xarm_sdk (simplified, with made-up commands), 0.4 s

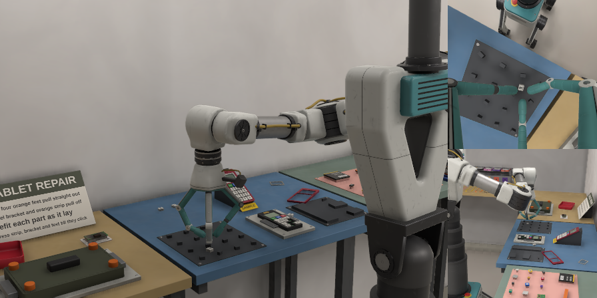R 428 144 13, -1 0 -100, 12 99 0, 21, tips 0 -17 167, 15 9 168, -15 9 167. Base. Camera -651 942 608, 76 -59 -26, -62 -79 -1
arm.set_servo_cartesian([428.1, 143.9, 12.8, 180.0, -0.3, 173.3])
arm.set_gripper_position(103)
arm.move_thumb(0.0, -17.1, 167.4)
arm.move_index(14.6, 8.7, 167.5)
arm.move_middle(-14.5, 8.6, 167.3)
base.move(0.0, 0.0, 0.0)

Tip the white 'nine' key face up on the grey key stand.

arm.set_servo_cartesian([428.4, 140.7, -1.7, 180.0, -0.3, 161.1])
arm.set_gripper_position(105)
arm.move_thumb(0.0, -17.3, 167.4)
arm.move_index(14.6, 9.0, 167.7)
arm.move_middle(-14.8, 9.0, 167.5)
base.move(0.0, 0.1, 0.0)
